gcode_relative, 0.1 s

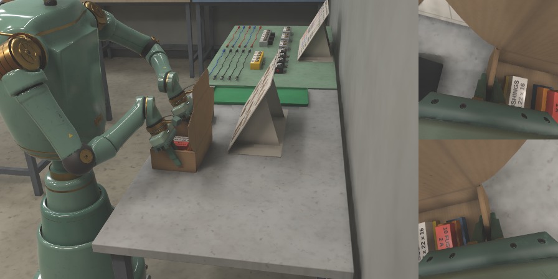R 420 -16 40, 46 -1 -89, -5 -100 -1, 11. L 433 217 43, 47 -3 -88, -4 -100 1, 10. Base. Camera 808 -1333 805, -19 87 -45, 98 19 -4

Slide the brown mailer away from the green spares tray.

T1 G91 G1 X0.0 Y0.0 Z0.0 A0.0 B0.0 C0.0 S0.2
T2 G91 G1 X0.0 Y0.0 Z0.0 A0.0 B0.0 C0.0 S0.2
